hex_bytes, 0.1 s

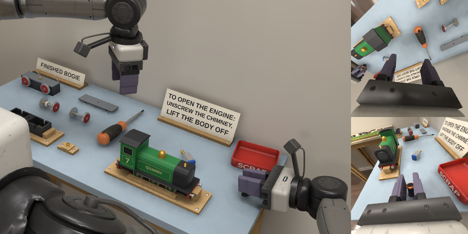R 216 604 716, -86 21 47, 48 0 88, 19. L -73 459 861, 0 100 0, -36 0 93, 58. Base. Camera 1499, 5 53 84, 100 -10 0

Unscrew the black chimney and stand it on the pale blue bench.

7EC801805800800800FFF800800800800800800620800800800
